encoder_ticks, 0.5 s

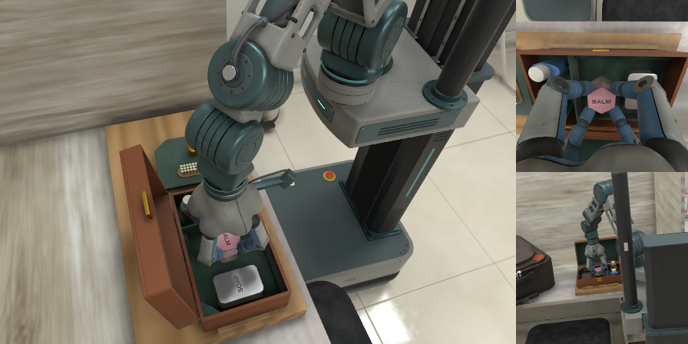R joints -54 16 26 117 3 39 -13, 436 329 98, 0 -5 -100, 66 75 -4, 42, tips 0 -31 157, 31 0 157, 0 30 158, -31 0 157. Torso joints 584. Base. Camera 503 662 698, -21 -59 -78, -96 27 5
1436,2235,2340,3383,2080,2489,1900,42,0,-31,157,31,0,157,0,30,158,-31,0,157,584,0,0,2048

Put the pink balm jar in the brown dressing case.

1438,2235,2364,3391,2077,2453,1900,27,0,-23,155,20,0,153,0,17,153,-18,0,153,584,0,0,2048
